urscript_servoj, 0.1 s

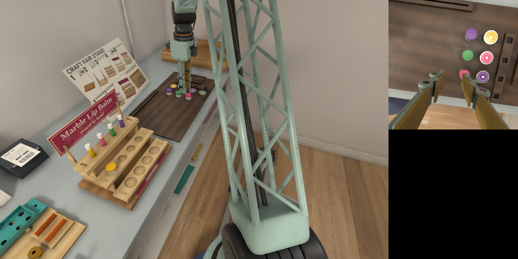R joints 25 38 93 1 50 -55, 770 -344 907, -2 2 -100, 49 -87 -3, 45. Torso joints 10. Base. Head -38 44. Camera 45 159 1443, 57 -44 -70, -61 -79 0
servoj([0.4396, 0.6698, 1.6150, 0.0138, 0.8804, -0.9658])
rq_move(190)
set_torso([0.010])
set_base([0.000, 0.000, 0.0000])
set_head([-0.6613, 0.7688])

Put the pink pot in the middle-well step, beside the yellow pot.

servoj([0.4563, 0.7066, 1.5811, -0.0015, 0.8565, -0.9725])
set_base([0.000, 0.000, 0.0002])
